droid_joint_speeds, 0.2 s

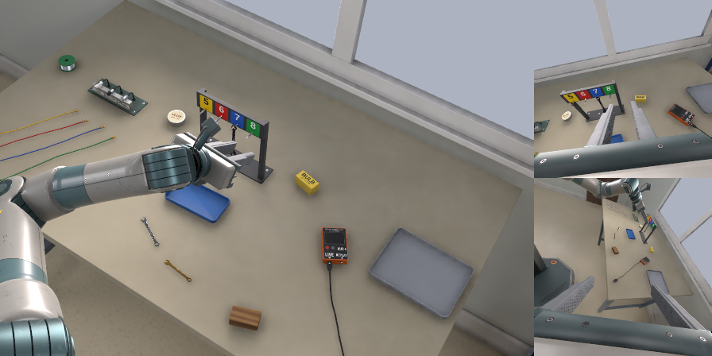R joints 78 24 -48 88 -72 89 -57, 616 6 335, -16 73 -66, 87 42 26, 128. L joints -18 64 39 132 -145 90 50, 486 662 224, 64 50 -59, 61 -79 -2, 35. Torso joints 627. Camera 229 -194 1257, 22 59 -78, 96 -28 6

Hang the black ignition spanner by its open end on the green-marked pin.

[0.00, 0.00, 0.00, 0.00, 0.00, 0.00, 0.00, 0.00, -0.21, -0.31, 0.00, -0.33, -0.31, -0.43, -0.14, 0.72, 0.001]
